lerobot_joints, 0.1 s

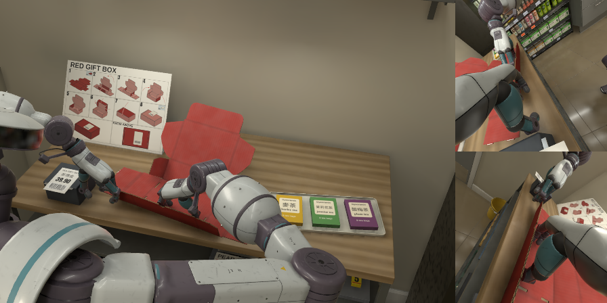R joints 94 48 -81 112 81 -48 -36, 650 -42 24, 26 3 -97, -3 100 2, 83, tips 22 6 153, 30 109 155, 6 111 155. L joints 128 66 -122 121 105 -37 -36, 559 202 43, -1 1 -100, -22 97 1, 38, tips 22 -18 143, 22 -98 145, 9 -54 93. Torso joints 443. Base. Camera -255 -677 1057, 72 38 -59, 48 -88 2
{"right_j1.pos": 93.8, "right_j2.pos": 47.9, "right_j3.pos": -81.0, "right_j4.pos": 112.4, "right_j5.pos": 81.4, "right_j6.pos": -48.4, "right_j7.pos": -36.2, "right_grip.pos": 70, "right_thumb_x.pos": 21.8, "right_thumb_y.pos": 6.3, "right_thumb_z.pos": 153.4, "right_index_x.pos": 29.8, "right_index_y.pos": 109.0, "right_index_z.pos": 155.0, "right_middle_x.pos": 5.8, "right_middle_y.pos": 110.8, "right_middle_z.pos": 154.5, "left_j1.pos": 128.4, "left_j2.pos": 66.0, "left_j3.pos": -121.5, "left_j4.pos": 121.1, "left_j5.pos": 105.1, "left_j6.pos": -37.4, "left_j7.pos": -35.6, "left_grip.pos": 32, "left_thumb_x.pos": 22.3, "left_thumb_y.pos": -17.7, "left_thumb_z.pos": 143.3, "left_index_x.pos": 22.4, "left_index_y.pos": -98.3, "left_index_z.pos": 144.9, "left_middle_x.pos": 8.8, "left_middle_y.pos": -54.4, "left_middle_z.pos": 93.3, "t1.pos": 443.5, "forward.pos": 0.0, "left.pos": 0.0, "turn_left.pos": 0.0}

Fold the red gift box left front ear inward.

{"right_j1.pos": 93.4, "right_j2.pos": 47.1, "right_j3.pos": -81.9, "right_j4.pos": 111.2, "right_j5.pos": 81.2, "right_j6.pos": -48.8, "right_j7.pos": -37.4, "right_grip.pos": 77, "right_thumb_x.pos": 20.8, "right_thumb_y.pos": 2.3, "right_thumb_z.pos": 153.4, "right_index_x.pos": 35.7, "right_index_y.pos": 118.9, "right_index_z.pos": 153.9, "right_middle_x.pos": 5.8, "right_middle_y.pos": 111.0, "right_middle_z.pos": 154.5, "left_j1.pos": 128.3, "left_j2.pos": 65.8, "left_j3.pos": -121.4, "left_j4.pos": 120.8, "left_j5.pos": 105.5, "left_j6.pos": -37.5, "left_j7.pos": -36.0, "left_grip.pos": 32, "left_thumb_x.pos": 21.8, "left_thumb_y.pos": -17.1, "left_thumb_z.pos": 143.8, "left_index_x.pos": 22.0, "left_index_y.pos": -98.7, "left_index_z.pos": 144.3, "left_middle_x.pos": 8.8, "left_middle_y.pos": -53.7, "left_middle_z.pos": 93.3, "t1.pos": 442.6, "forward.pos": 0.0, "left.pos": 0.0, "turn_left.pos": 0.0}
